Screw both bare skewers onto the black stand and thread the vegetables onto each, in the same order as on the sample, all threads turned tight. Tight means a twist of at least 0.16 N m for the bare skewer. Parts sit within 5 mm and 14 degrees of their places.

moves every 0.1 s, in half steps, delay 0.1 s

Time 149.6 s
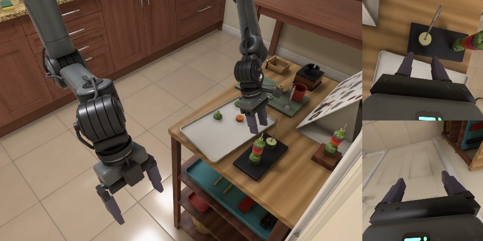C545 R478631320523594476573500569094e421603409 L568670414530591470428500430047e557584513

L432504561
L432504563e496482543
L433504564e495484539
L435504560
L441504554
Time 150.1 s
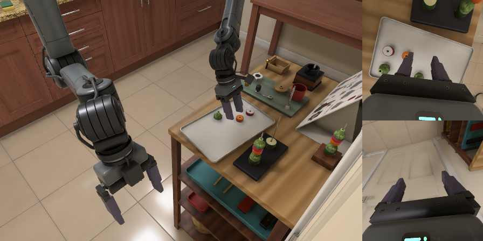C545 R478631320523594476573500569094e421603409 L549670432529591470428500430047e557578525

L457502540
L472502526
L487502513
hold
hold
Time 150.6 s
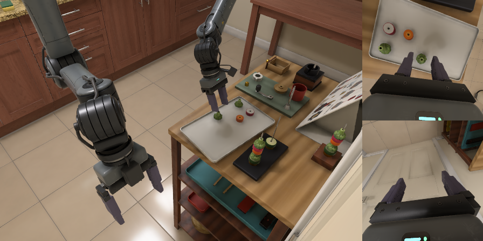C545 R478631320523594475573500569094e421603409 L538671442529591470428500430047e556577529

hold
hold
L501514498
L501530498
L500542500
L500548500
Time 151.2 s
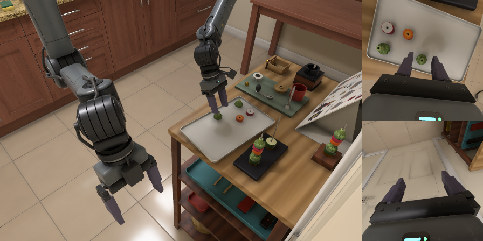C545 R478631320523594475573500569094e421603409 L539674441530591470429500430047e555578528

L500540500
L498526499
L499512502
hold
L500500500
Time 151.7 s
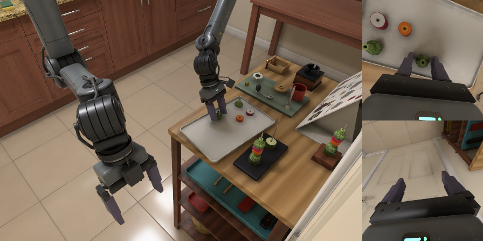C545 R478631320523594475573500569094e421603409 L539683441529591470428500430047e553582525

L500500500500500500482
hold
hold
hold
hold
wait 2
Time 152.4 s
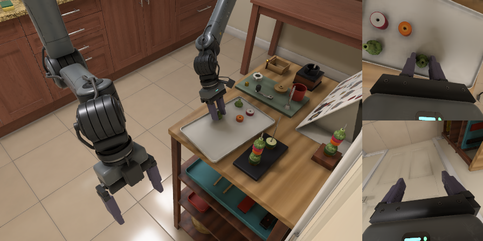C545 R478631320523594475573500569094e421603409 L539683441529591470428500430034e553582525

L500500500500500500493
L500500500500500500504
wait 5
L501476498
L504448495
L518430485
L531424471
L547428455
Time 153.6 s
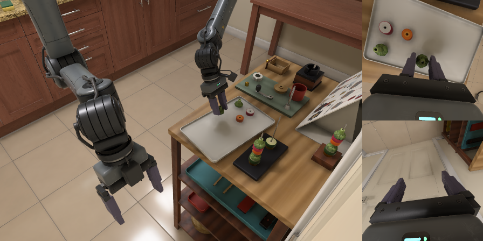C545 R478631320523594476573500569094e421603409 L540673440529591470428500430034e556578527

L555438445
L558442444
L558442444e484522484
L558442444e476534473
L559444444e473544457
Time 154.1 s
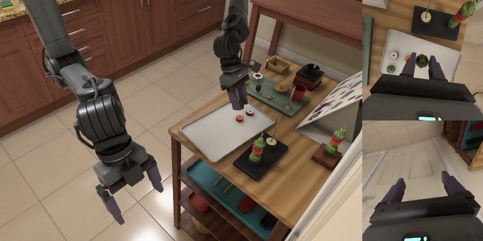C545 R478631320523594475573500569094e421603409 L555655425530591469428500430034e557578526

L562448443
L563456441
L566470438
L564484437
L549492451
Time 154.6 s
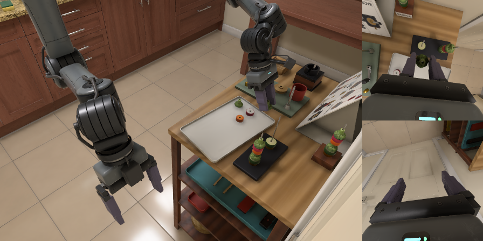C545 R478631320523594475573500569094e421603409 L572642409529591470429500430034e553587509

L531498471
L513502487
L503500497
L500500500
hold
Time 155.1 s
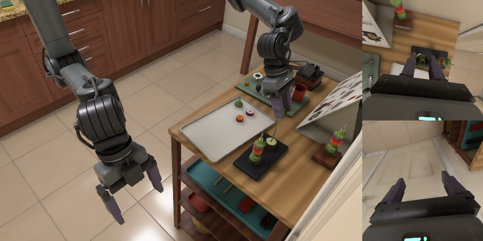C545 R478631320523594475573500569094e421603409 L580641402529591470428500430034e556587500

hold
L500502500
L500506500
L500508500
L500510500
L500510500
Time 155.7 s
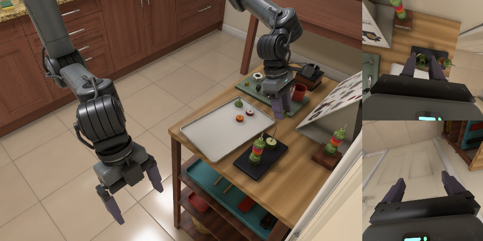C545 R478631320523594475573500569094e421603409 L580643402529591470428500430034e556587501

L500510500
L500506500
hold
hold
L500522500
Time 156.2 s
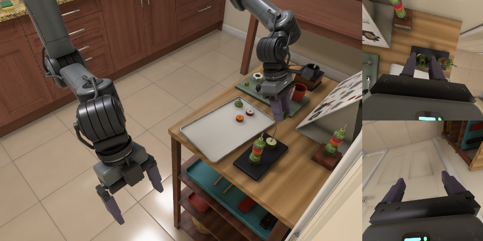C545 R478631320523594475573500569094e421603409 L580644402530591470428500430034e557586501

L500546500
L500566500e501498509
L500580500498500499500e499500504
L500588500
L502580501
